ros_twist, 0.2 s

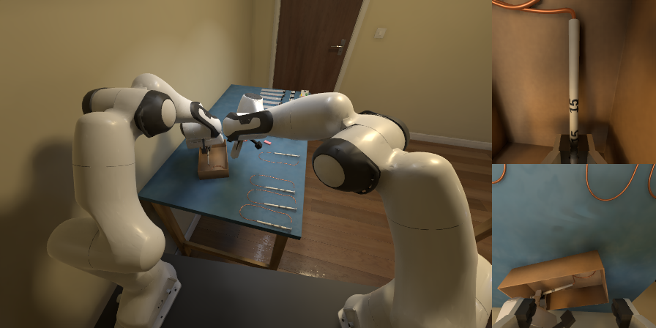R 604 162 942, 0 27 -96, -100 1 0, 80. L 712 351 834, 5 -10 -99, -27 96 -11, 7. Camera -83 12 1519, 71 11 -69, 15 -99 0

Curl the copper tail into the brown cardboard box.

right_twist: {linear: {x: 0.045, y: -0.143, z: 0.095}, angular: {x: -0.29, y: 0.01, z: -0.08}}
right_gripper: {position: 0.080}
left_twist: {linear: {x: -0.003, y: 0.001, z: -0.014}, angular: {x: 0.34, y: 0.12, z: 0.01}}
left_gripper: {position: 0.000}
